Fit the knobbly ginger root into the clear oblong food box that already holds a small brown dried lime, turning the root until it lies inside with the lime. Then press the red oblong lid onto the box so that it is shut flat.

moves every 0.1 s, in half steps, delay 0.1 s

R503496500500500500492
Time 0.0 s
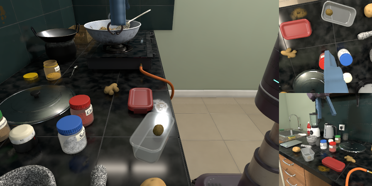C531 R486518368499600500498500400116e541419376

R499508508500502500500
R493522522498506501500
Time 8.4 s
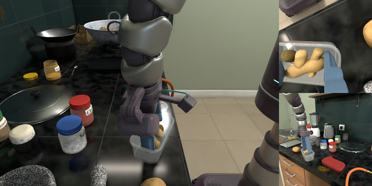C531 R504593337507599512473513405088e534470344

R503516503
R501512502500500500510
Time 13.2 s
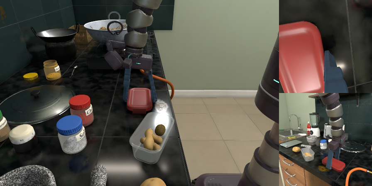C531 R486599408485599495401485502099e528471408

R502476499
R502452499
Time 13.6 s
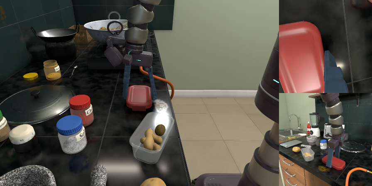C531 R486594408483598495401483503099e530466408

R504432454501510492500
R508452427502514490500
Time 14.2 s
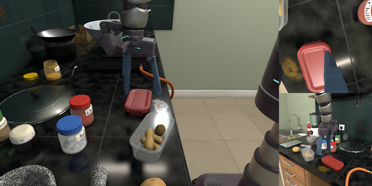C531 R490579385492600500402492519084e531452383

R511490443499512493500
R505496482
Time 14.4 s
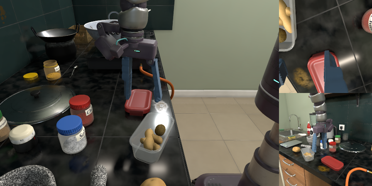C531 R491578377494600502403494525084e531452378

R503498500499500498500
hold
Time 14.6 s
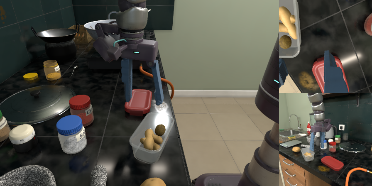C531 R491578375496600502404495527084e531453377

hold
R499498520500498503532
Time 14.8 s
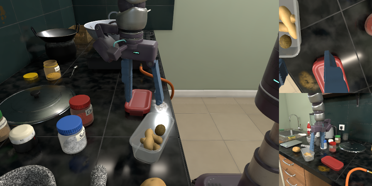C531 R491578375496600502404496526084e531453377

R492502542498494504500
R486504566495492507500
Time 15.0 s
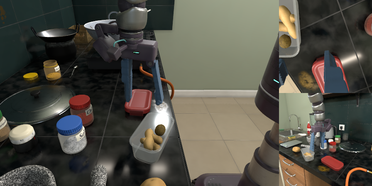C531 R491578376495600502403495526084e531453378

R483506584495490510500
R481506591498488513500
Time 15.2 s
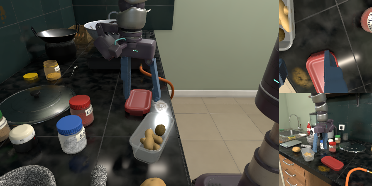C531 R488579386492600499403493522086e530453389

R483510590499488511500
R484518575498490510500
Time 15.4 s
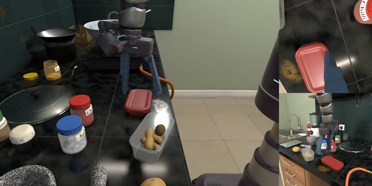C531 R487580393489599498402490518110e530454394

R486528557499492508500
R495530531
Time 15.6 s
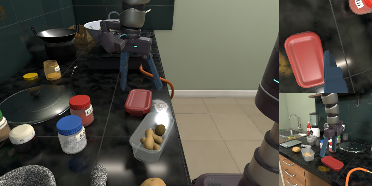C531 R484582402486599496402487514116e530456402

R502526511
R503514500501500502500
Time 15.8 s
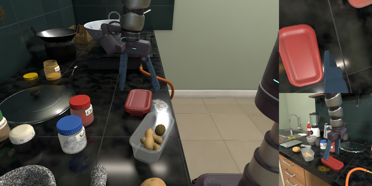C531 R483586406484599496402485513116e529461406

hold
hold
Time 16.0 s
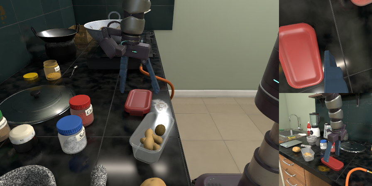C531 R483588406484599496402485513116e529461406

hold
hold
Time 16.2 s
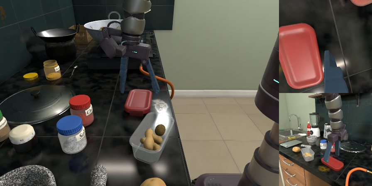C531 R483588406484599496402485513116e529461406

R504516499
R506534498
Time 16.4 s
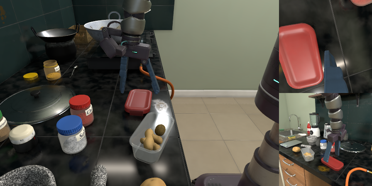C531 R484589406484599496402485513116e529463406

R506540498
R504534499
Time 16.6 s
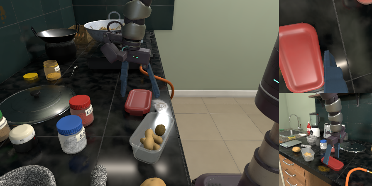C531 R484593406485599496402485513116e529465406

R504526499
R504518499
